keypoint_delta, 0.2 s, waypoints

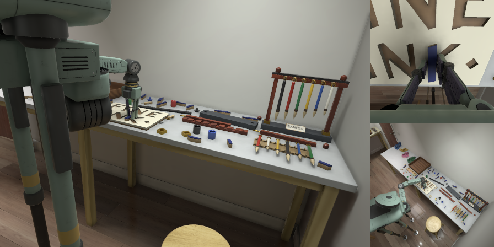R -249 407 1130, 0 100 0, 93 0 -37, 23. Base. Camera 1243, 3 36 93, 100 -8 0

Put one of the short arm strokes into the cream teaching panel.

R500498500492501503508501497
